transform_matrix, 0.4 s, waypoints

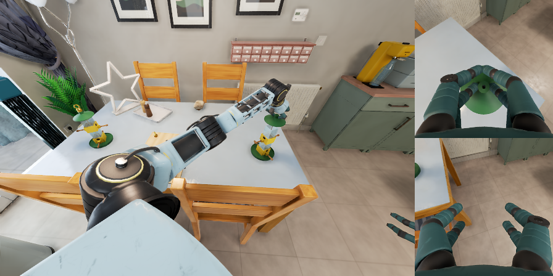R 675 -274 180, 67 33 -67, 45 -89 0, 71, tips 19 -44 131, 19 44 131, -19 43 131, -19 -44 131. L 772 272 300, 68 2 -74, 2 -100 -1, 0, tips 19 4 130, 19 -9 130, -19 -17 131, -19 17 131. Base. Head 49 43. Camera 110 61 687, 48 55 -69, 75 -66 0
right matrix: 0.596 0.449 0.665 0.675 0.303 -0.894 0.331 -0.274 0.743 0.004 -0.669 0.180; gripper: 0.071; thumb: 0.019 -0.044 0.131; index: 0.019 0.044 0.131; middle: -0.019 0.043 0.131; ring: -0.019 -0.044 0.131
left matrix: 0.735 0.018 0.677 0.772 0.004 -1.000 0.022 0.272 0.678 -0.013 -0.735 0.300; gripper: 0.000; thumb: 0.019 0.004 0.130; index: 0.019 -0.009 0.130; middle: -0.019 -0.017 0.131; ring: -0.019 0.017 0.131
base: 0.000 0.000 0.000
head: 0.850 0.756

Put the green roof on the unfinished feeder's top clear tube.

right matrix: 0.596 0.449 0.665 0.676 0.303 -0.894 0.331 -0.274 0.743 0.004 -0.669 0.180; thumb: 0.019 -0.043 0.131; middle: -0.019 0.044 0.131; ring: -0.019 -0.045 0.131
left matrix: 0.736 0.017 0.677 0.772 0.004 -1.000 0.022 0.272 0.677 -0.013 -0.736 0.265; thumb: 0.019 0.002 0.130; index: 0.019 -0.005 0.129; middle: -0.019 -0.011 0.130; ring: -0.019 0.011 0.130
